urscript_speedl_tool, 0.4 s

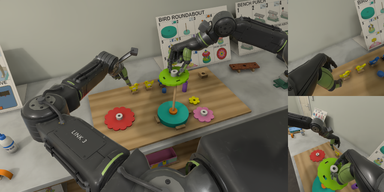R 99 427 590, -29 88 -37, -76 2 65, 10, tips 15 28 124, 15 62 126, 7 45 63, -10 43 56, -22 42 51. L -94 542 691, 34 94 11, 31 0 -95, 24, tips 15 -19 124, 15 -74 126, 6 -43 74, -10 -40 66, -22 -39 60. Base. Camera 641, -2 68 73, 100 4 0

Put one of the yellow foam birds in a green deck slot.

speedl(in_tool([0.050, -0.063, 0.039, 0.02, 0.00, 0.03]), a=5) # right
rq_move(255) # right
set_thumb([0.000, 0.000, 0.000]) # right
set_index([0.000, 0.000, 0.000]) # right
set_middle([0.000, 0.000, 0.000]) # right
set_ring([0.000, 0.000, 0.000]) # right
set_little([0.000, 0.000, 0.000]) # right
speedl(in_tool([0.000, 0.001, -0.001, 0.00, 0.00, 0.00]), a=5) # left
rq_move(189) # left
set_thumb([0.000, 0.000, 0.000]) # left
set_index([0.000, 0.000, 0.000]) # left
set_middle([0.000, 0.000, 0.000]) # left
set_ring([0.000, 0.000, 0.000]) # left
set_little([0.000, 0.000, 0.000]) # left
set_base([0.000, 0.000, 0.000])
